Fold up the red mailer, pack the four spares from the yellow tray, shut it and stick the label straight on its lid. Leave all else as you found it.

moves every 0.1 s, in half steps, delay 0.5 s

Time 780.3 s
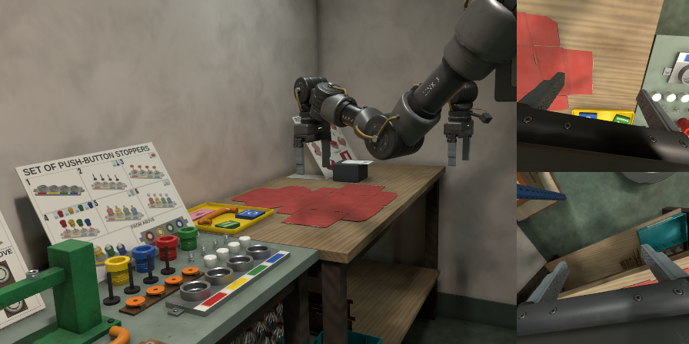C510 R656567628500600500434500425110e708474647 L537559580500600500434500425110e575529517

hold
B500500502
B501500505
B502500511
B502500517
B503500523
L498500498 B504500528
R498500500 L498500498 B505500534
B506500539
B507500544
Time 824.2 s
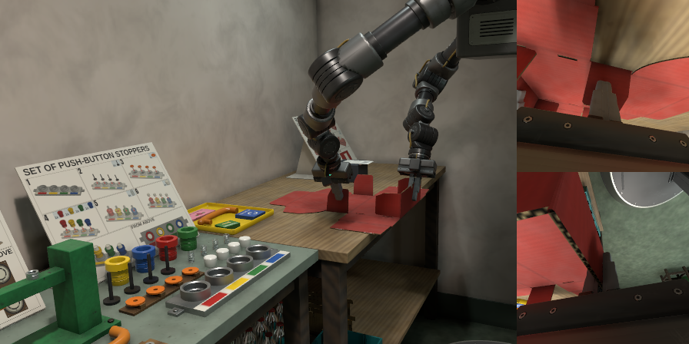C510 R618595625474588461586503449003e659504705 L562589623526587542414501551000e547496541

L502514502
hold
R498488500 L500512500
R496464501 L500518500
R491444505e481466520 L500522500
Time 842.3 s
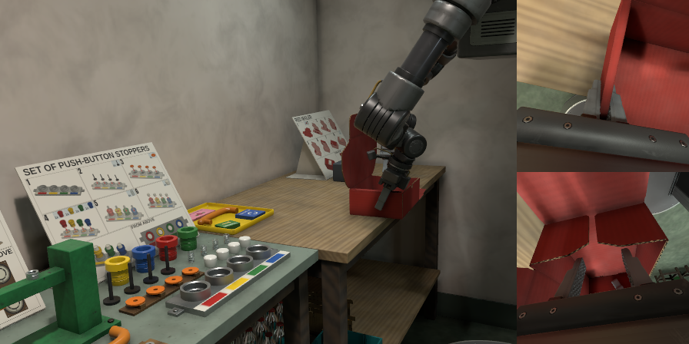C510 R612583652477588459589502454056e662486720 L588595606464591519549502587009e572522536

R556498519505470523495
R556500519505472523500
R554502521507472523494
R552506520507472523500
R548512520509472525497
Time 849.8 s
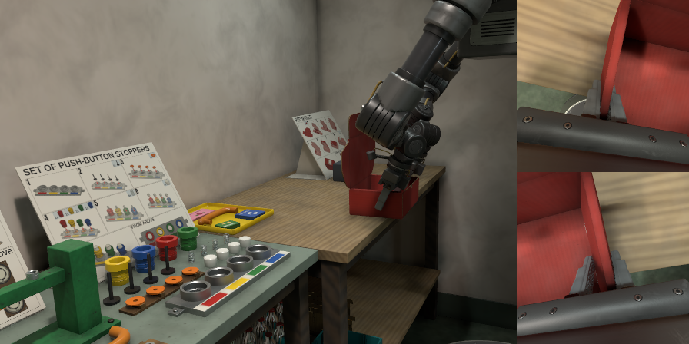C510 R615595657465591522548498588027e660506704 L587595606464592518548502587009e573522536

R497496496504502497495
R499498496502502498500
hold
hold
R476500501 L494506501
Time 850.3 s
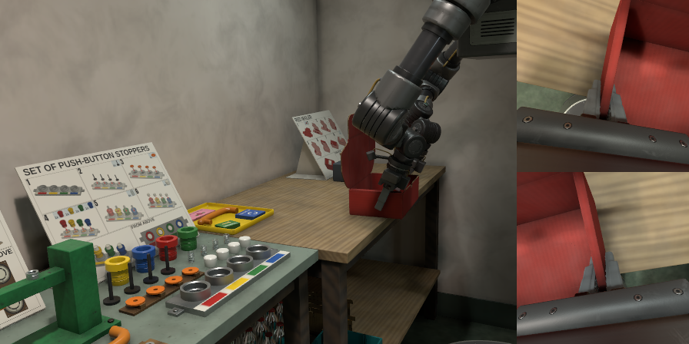C510 R616593658465591522548497588010e660504706 L587595606465592519549500587009e571521536

R455498507 L482498502
R436498510502506498500 L459498509
R432502510 L444504515
R428502511 L433504518491504505500
R428502511 L431504520491504505500
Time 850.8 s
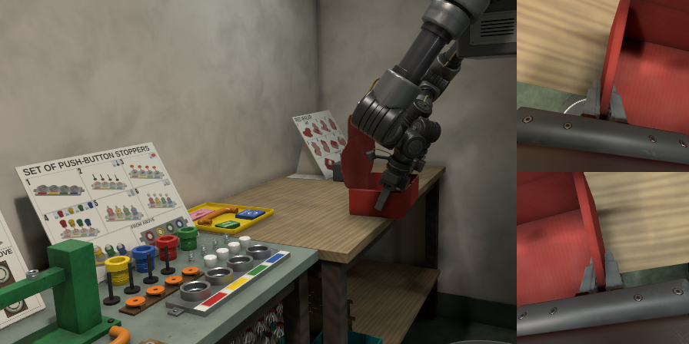C510 R616593658466591523548496588009e661505705 L587595606465592520549500587009e571520536

R428500511504508499500 L431504520
R428500511504508499500 L431506518
R428500511 L429506518491502505500
R430500510 L429504518491504505500
R432498510504506499500 L430504516
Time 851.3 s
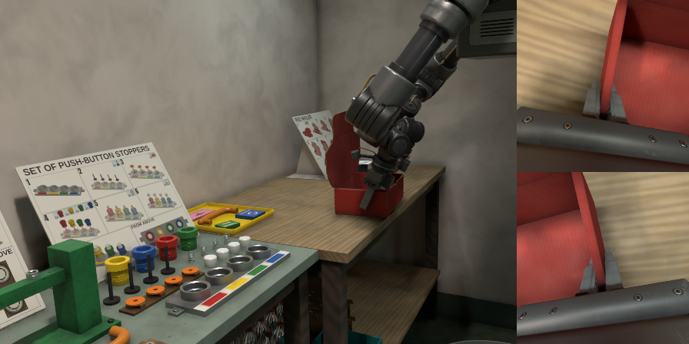C510 R602592661466591521546497588009e655504703 L575594608465592519549501587009e567517535

R437500508504506499500 L434504516
R449502508 L446508512
R465506504504504497510 L463512508491500505510
R484510502509502495505 L482512502487500508505
R498512502511502493500 L494512497485500510500
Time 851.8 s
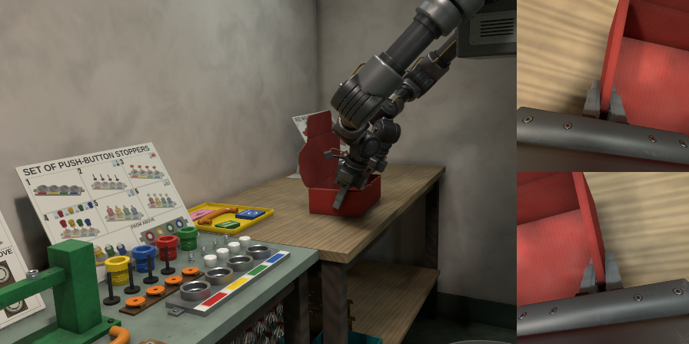C510 R584593665466591522549497587009e646503698 L555594613465592519550501586009e559510538

R501516504511502493500 L497506496487500508500
R503514506509502493500 L497506494489500507500
R503516506
L498508498
R503524504 L498514498496498501500
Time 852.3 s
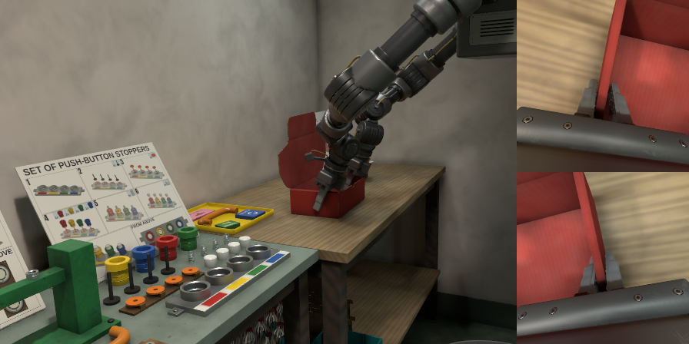C510 R573594667466591523550497586010e638502692 L543595616465592519551502586019e557507543

R503532504 L498522498
R503538504 L498530500
R501542504 L500534500
R498536502504502497500 L500536500
R498538500504502499518 L500540500496502501518
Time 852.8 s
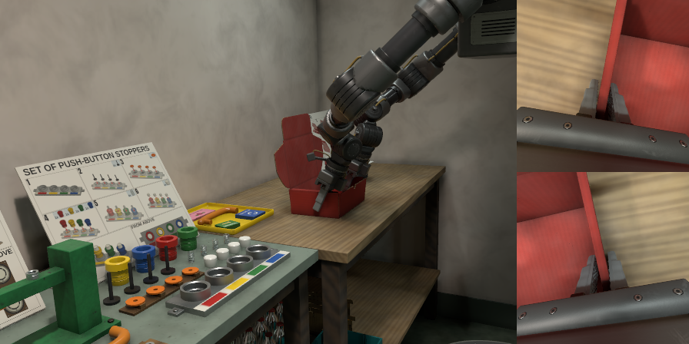C510 R573595667469591528550491586017e636503690 L543596615460591513551510585016e558507546

hold
R498536502
hold
R496528503 L496528501501500508500
R496508503507502505500 L496510503503498508500
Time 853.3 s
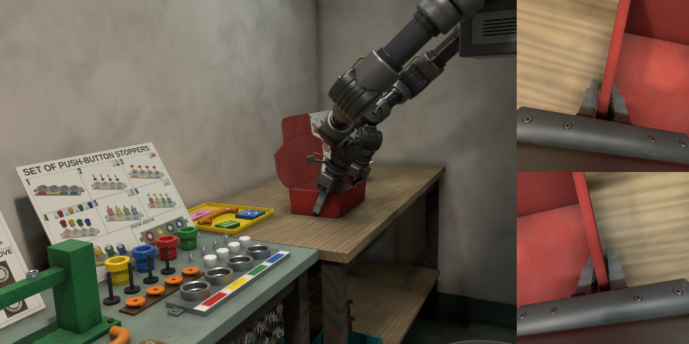C510 R574598668470591528550490586016e636503688 L542598615461591512550510586016e559507547

R492488503505502509500 L493490505505498507500
R479480509503502508500 L484480512507500507500
R472480517 L474480517
R476494515 L474492515503500504500
R480508512 L478508511
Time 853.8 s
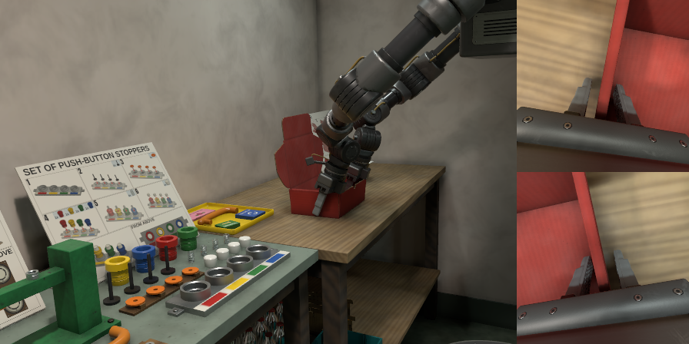C510 R574599667472592526550490586034e635504687 L543599615464593511552510585034e559508548

R487520506 L487520506
R494524503 L496524503
R500530502 L498532500
R500536502 L498538500
R500536504 L498538500
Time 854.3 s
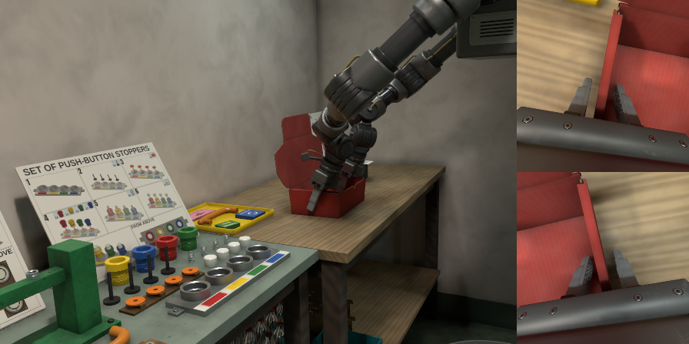C510 R569596670470591527551491586034e634502689 L539596618462591513551509585034e557506548

hold
hold
R495530505
hold
hold
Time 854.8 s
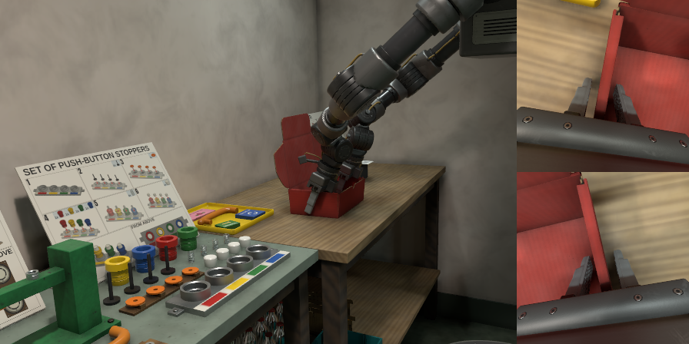C510 R568598670471592526550492586034e633502685 L537598619463592513552508585034e558506551

hold
hold
R495498505 L492500503
R495466505 L492470503
R498426502505500511500 L492444503
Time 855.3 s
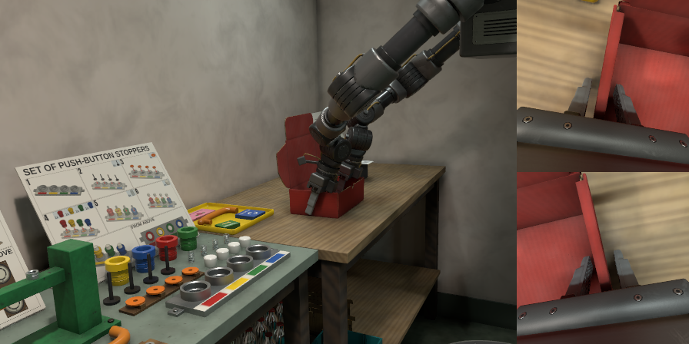C510 R568599670473593525550492586034e632502685 L538599618466593512552508585034e558506552

R509398495501498508500 L498428500
R519392496495492505500 L503412494
R522402505494484503500 L496404483
R526440521490476501500 L477428455504500502500
R526474535488468499500 L461460425505500505500
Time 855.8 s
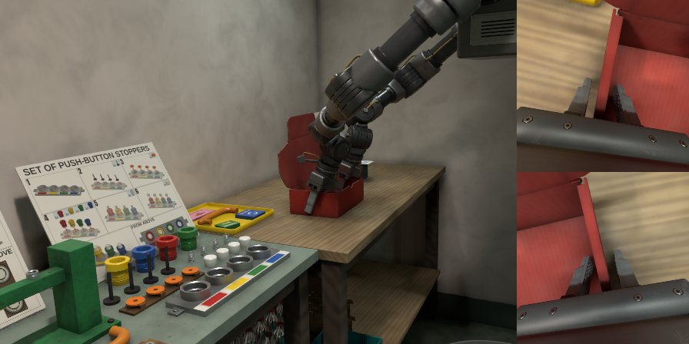C510 R568596671472592526550491586034e633502687 L537597619464593512552509585034e557506550

R531492540488464499500 L455484404507500507500
R532494538488462499496 L454496398507500507500
R534496538488464499500 L445502405509500507500
R532498538488466499500 L431506421511502507500
R524500531490472499500 L414512463511502507500
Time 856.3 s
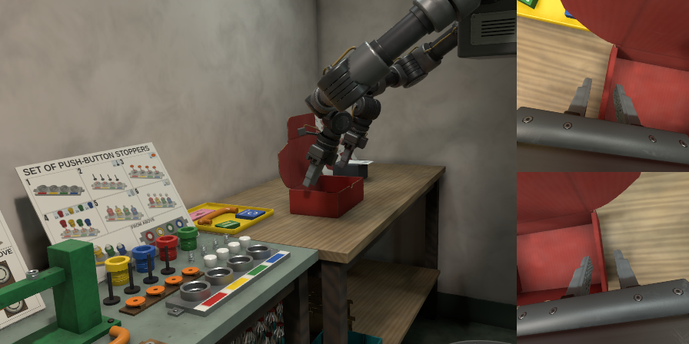C510 R572572672465592518541497591034e640493702 L535575615461591515551508585034e551501542

R515500524492480499500 L401518504511500509496
R506500513 L399522538509500509500
L405528551509502507500
L415544552507502507500
L426558545507500507500
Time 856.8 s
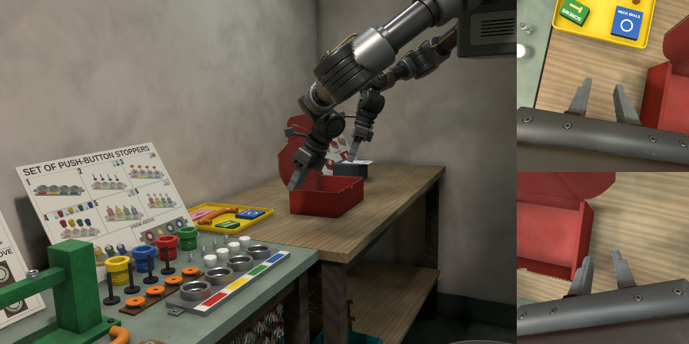C510 R580571682464593497510507599030e655486716 L521574590455587522551505586034e547494512

L447556534505500505500
L469544522504500502500
L486526512
hold
hold
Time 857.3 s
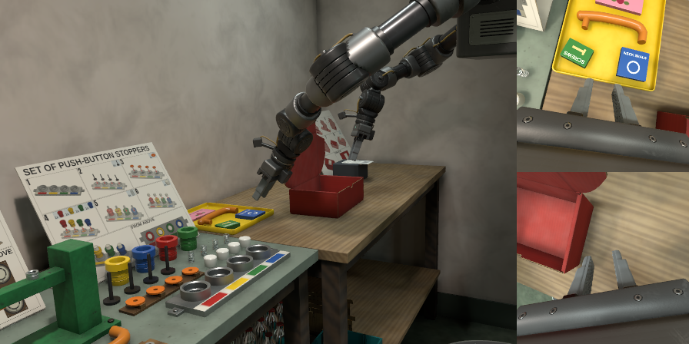C510 R582571685465593491501510599030e658484719 L496581598450581529552501586030e546495521

hold
hold
hold
R502502500
hold
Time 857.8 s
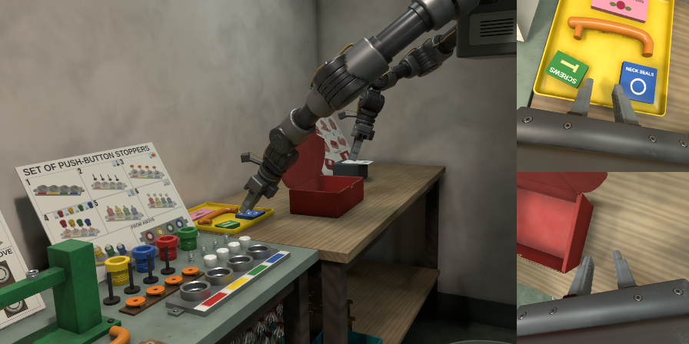C510 R582571685465593491501510599030e658484719 L487590603448579531552500586030e549499534

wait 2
L498520498
L498538498500500502500
L500540496
R502500500 L504530497
L513518492
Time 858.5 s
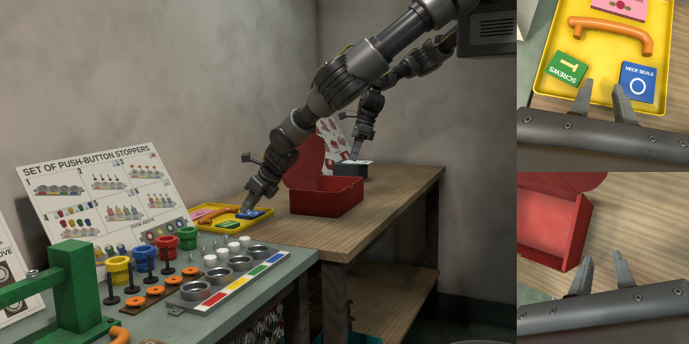C510 R582571685465593491501510599030e658485719 L488590603448579531552500586030e549499534

L522506487
L533500478500500498500
L548502470499500496500
L563502461497500494500
L572504456495502491500
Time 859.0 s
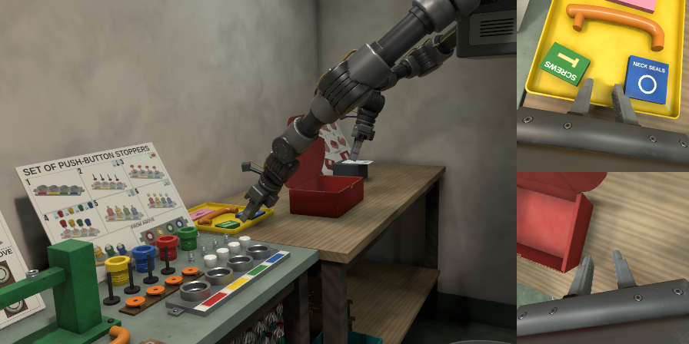C510 R582571685465593491501510599030e659485719 L487597602447579531552501586030e553503540

L576504455493502489500
L576504453493500489500
L576504455495500491500
L578504453495500491500
L578504453493500489500
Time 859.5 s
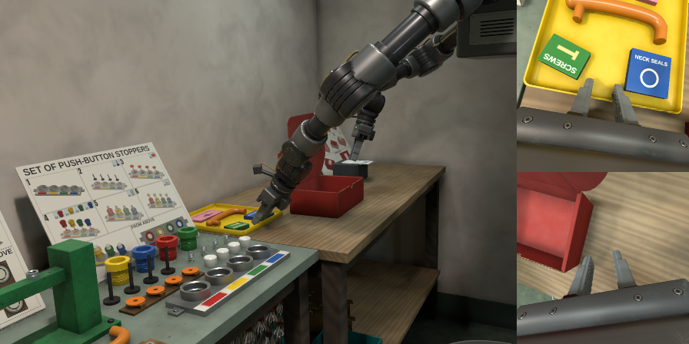C510 R583571685465593491501510599030e659485719 L498598596449580530551500586030e552504527

L576502455493500489500
L576502455495500489500
L576502455495500491500
L576502453493500491500
L576502455493500489500e508494467
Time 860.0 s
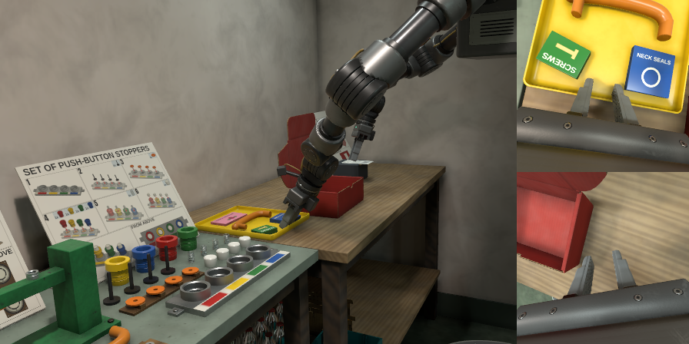C510 R583571685465593491501510599030e659485719 L518599584456586527552500586030e554503510

L576502455495500489500
L572500456495500491500
L555490466495500493500
L533478480497500496500
L509466495
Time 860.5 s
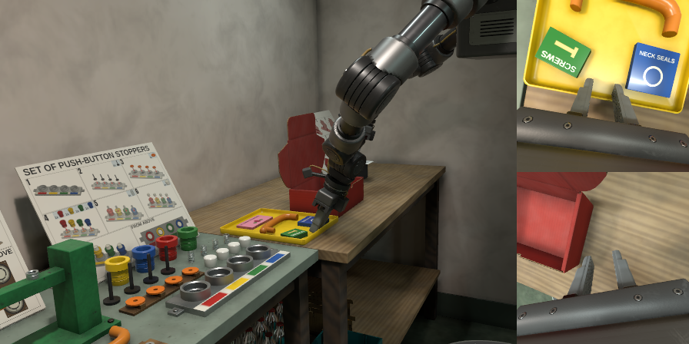C510 R582571685465593491501510599030e659485719 L536599573463590522552500586030e557502499

L496464503
L493476505
hold
hold
hold
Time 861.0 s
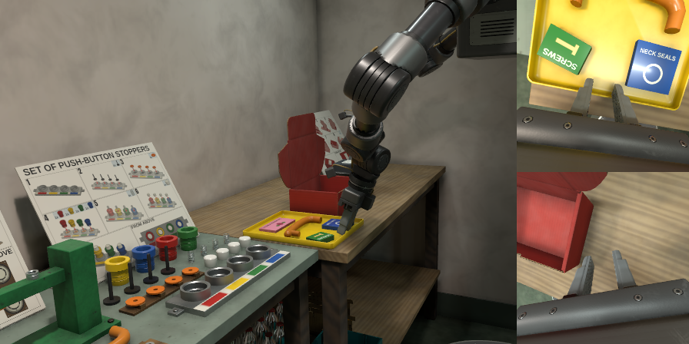C510 R583571685465593491501510599030e659485719 L553598562470594518552500586030e559501491

L500496518500500500521
L500494536502500502536
L498492550503500504500
L498492552501500504540
L497490554501500504529
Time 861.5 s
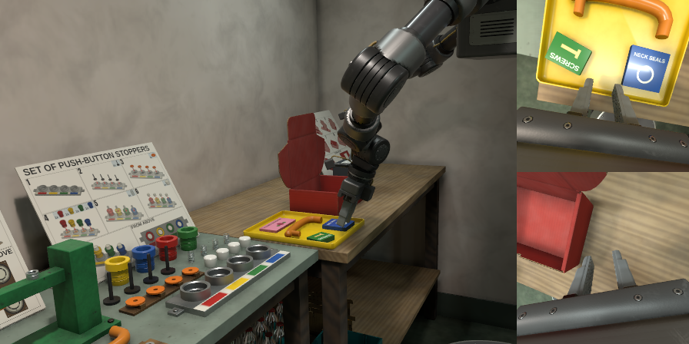C510 R583571685465593491501510599030e659485719 L553592562470594518552500586030e558499490

L499490554503500504500
L498490546503500504500
L500494534
L500496518500500502500
hold
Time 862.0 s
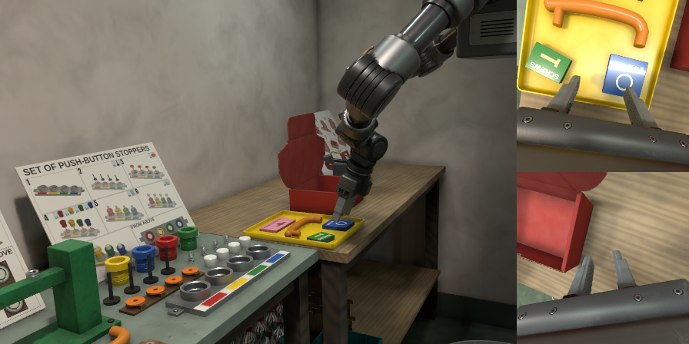C510 R583571685465593491501510599030e659485719 L553590573468593519552500586075e557502497

hold
L500500500
L500502500
L500516500
L500530500
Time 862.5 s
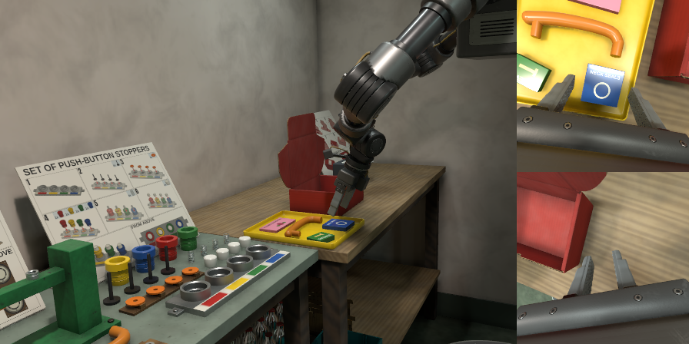C510 R583571685465593491501510599030e659485719 L553588582465591521552500586082e557505505

L502540498
L500540498
L502536498
L502526500
L502512500
hold
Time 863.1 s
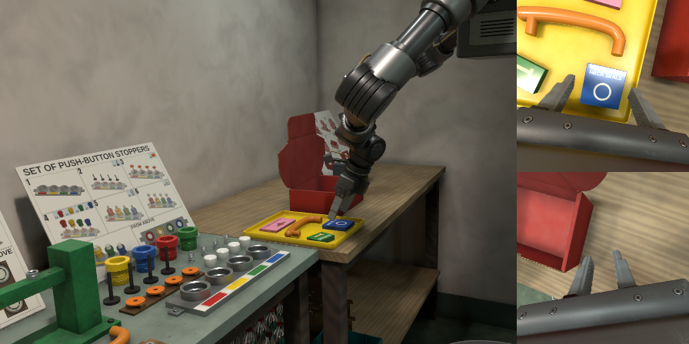C510 R583571685465593491501510599030e659485719 L553593582465591520552500586082e557506506

hold
L498500500500500500496
hold
hold
L500500500500500500496
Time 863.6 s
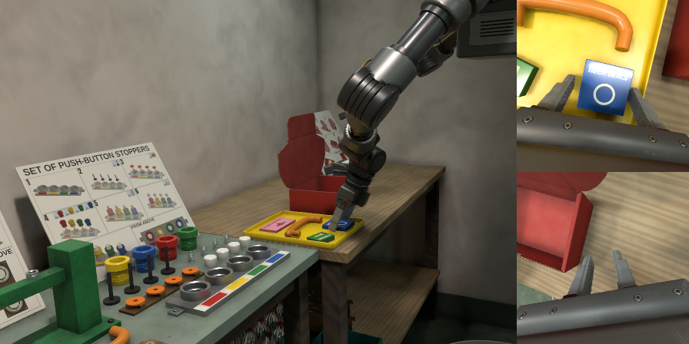C510 R583571685465593491501510599030e659485719 L553600582465591521552500586082e559508508

hold
L500500498500500500496
hold
L500500500500500500496
hold
L500500500500500500496
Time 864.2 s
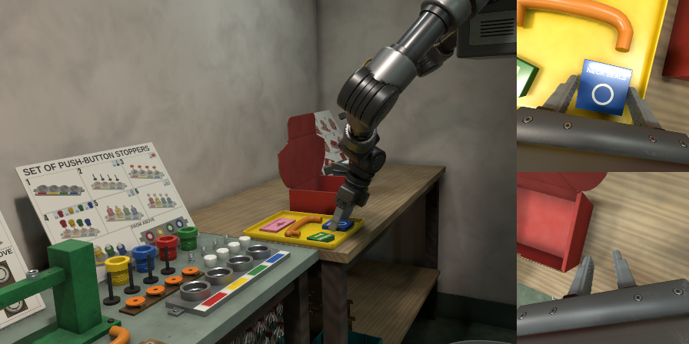C510 R583571685465593491501510599030e659485719 L553600582465591521552500586074e559508508

hold
hold
hold
hold
L503476508500506500500
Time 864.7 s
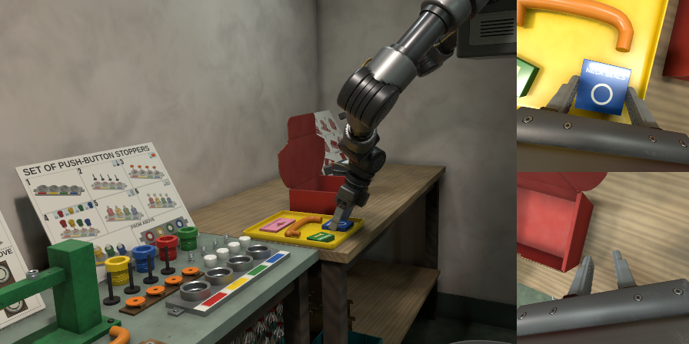C510 R583571685465593491501510599030e659485719 L553600582465591521552500586069e559508508

L504448521500512500500
L502420532500518500500
R500500500 L501408540500524500500
L502414551500530500500
L505434559500536500500
L504462563498538500500
L504482563498540500500
L506492563500540500500
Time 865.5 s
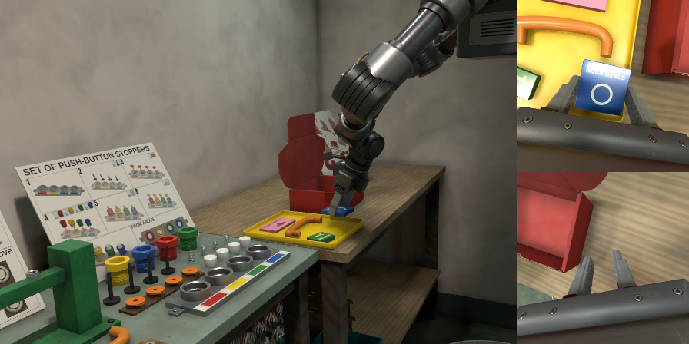C510 R583571685465593491501510599030e659485719 L553587587467591525560500580069e556505508

L506494563502538500500e484484544
L507496561500538498500e484484546
L507496561500540498500
L507496561500540500500
L505494561500538500500
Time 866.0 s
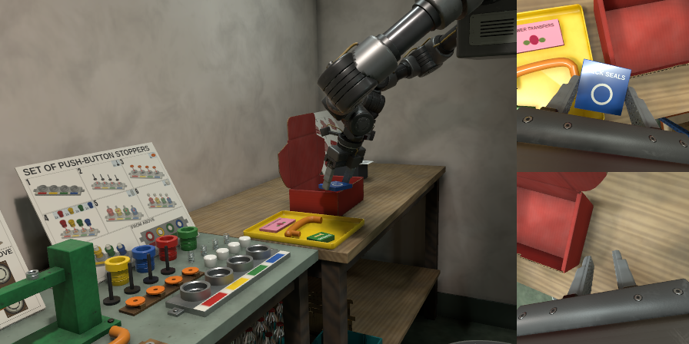C510 R582571685465593491501510599030e659485719 L555575602477591533583501555069e550500518

L507494561500538500500
L507494559500538500500
L507494559500540500500
L505496559500540500500
L507496559502538500500
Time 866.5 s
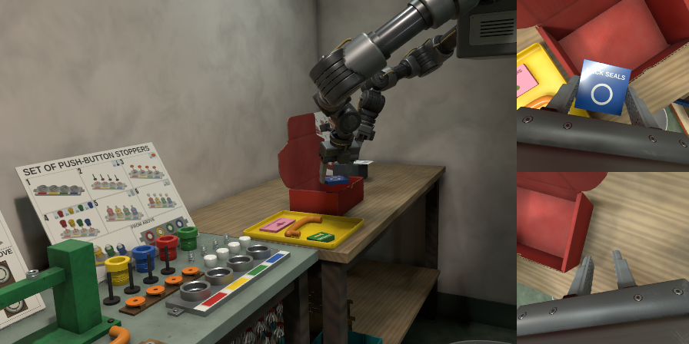C510 R582571685465593491501510599030e659485719 L556574619491591539598500522069e547496530

L507494559502538500500
L507494559500538500500
L505498557500538500500
L504522549500534500500
L503546541500526500500
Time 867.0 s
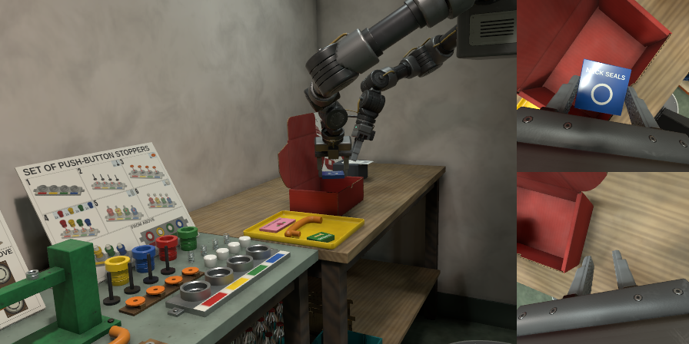C510 R582571685465593491501510599030e659485719 L558573635505592540599500486069e546492546

L501566522500514500500
L501576506
L500582498500500502500
L500578498
L500562500
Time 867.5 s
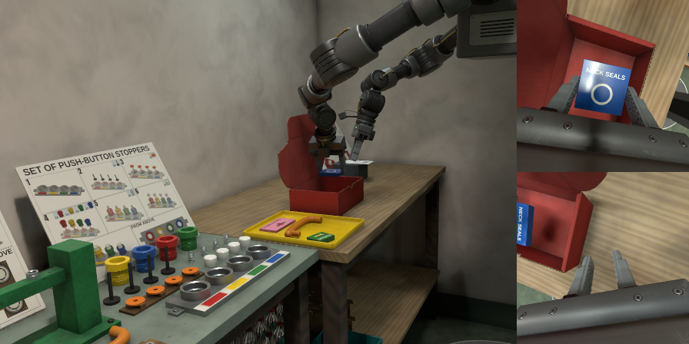C510 R583571685465593491501510599030e659485719 L559576649519591536589500454069e550487566

L500542500
L498522500
hold
hold
hold
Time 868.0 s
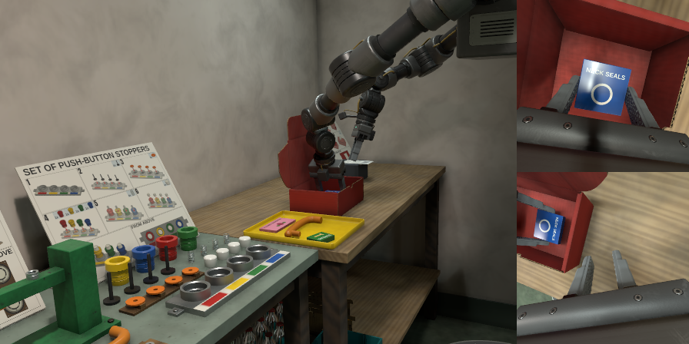C510 R582571685465593491501510599030e659485719 L560594651521591535587500450069e564495579

L500498500500500500514
hold
L500500500
hold
hold
